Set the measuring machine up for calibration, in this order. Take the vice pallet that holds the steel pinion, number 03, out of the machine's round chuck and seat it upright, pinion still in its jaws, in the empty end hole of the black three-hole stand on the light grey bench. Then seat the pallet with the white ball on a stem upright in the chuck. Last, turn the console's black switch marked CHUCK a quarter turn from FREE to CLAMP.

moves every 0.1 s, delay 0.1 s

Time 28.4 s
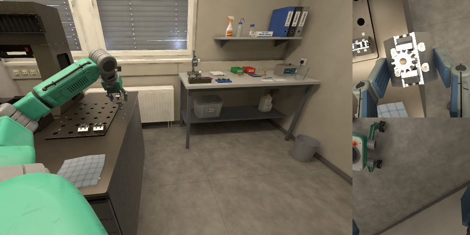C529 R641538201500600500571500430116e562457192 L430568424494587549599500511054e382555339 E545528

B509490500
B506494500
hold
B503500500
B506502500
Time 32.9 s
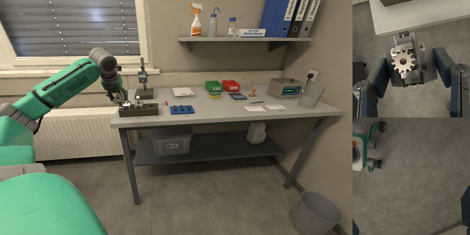C529 R642537200500600500571500430116e563457192 L430568423495587549599500511054e383555339 E545528

B521505500
B516504500
B511502500
B506501500
hold
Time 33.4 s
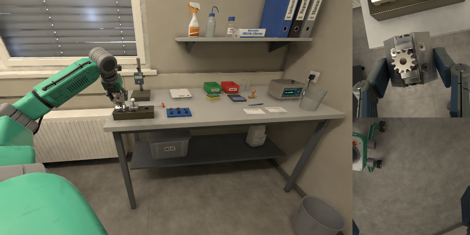C529 R642537200500600500571500430116e562457191 L431568423495587549599500511054e382555338 E545528

hold
hold
hold
hold
L504499507
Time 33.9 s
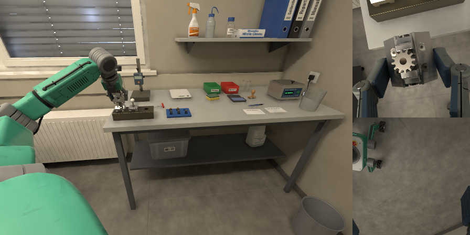C529 R642537200500600500571500430116e562457191 L431568423495587549599500511054e382555338 E545528

L509503518
L514506529
L517508535
L518509538
L518509538
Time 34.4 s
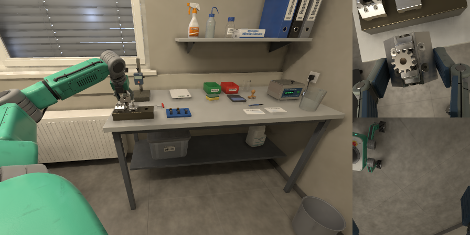C529 R642537201500600500571500430116e562457191 L437573437494587549599500512054e390540346 E545528

L517508537
L516507534
L513505527
L510502519502501500500
L505498509
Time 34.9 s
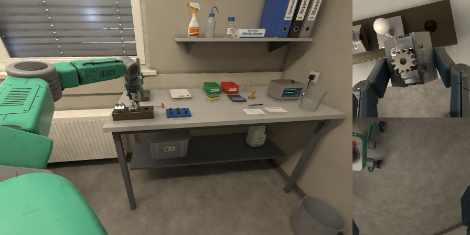C529 R642537200500600500571500430116e562457191 L444579455494587549599500511054e407527354 E545528

hold
hold
hold
hold
hold
hold
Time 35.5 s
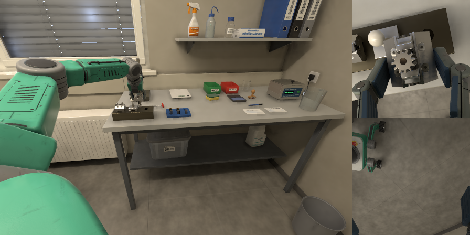C529 R641537200500600500571500430116e562457191 L445580457495586550599500511054e408527355 E545528

L499495497
hold
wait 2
L505499506500500500500
L511502515
L515503520
